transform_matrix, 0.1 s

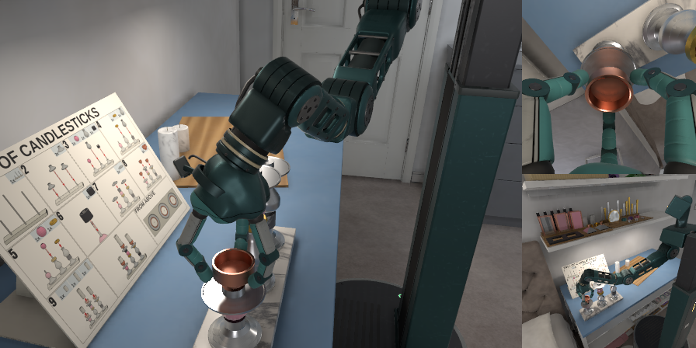R 260 589 911, -1 0 -100, -83 -56 1, 58, tips 0 -37 152, 33 19 152, -32 18 152. Base. Camera 112 1040 1285, 21 -87 -45, -97 -24 1
matrix: 0.557 -0.830 -0.007 0.260 -0.830 -0.557 -0.001 0.589 -0.003 0.007 -1.000 0.911; gripper: 0.058; thumb: 0.000 -0.037 0.152; index: 0.033 0.019 0.152; middle: -0.032 0.018 0.152
base: 0.000 0.000 0.000

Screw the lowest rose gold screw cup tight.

matrix: 0.815 -0.579 0.002 0.261 -0.579 -0.815 0.000 0.589 0.002 -0.001 -1.000 0.910; gripper: 0.046; thumb: 0.000 -0.031 0.151; index: 0.025 0.015 0.150; middle: -0.023 0.014 0.150
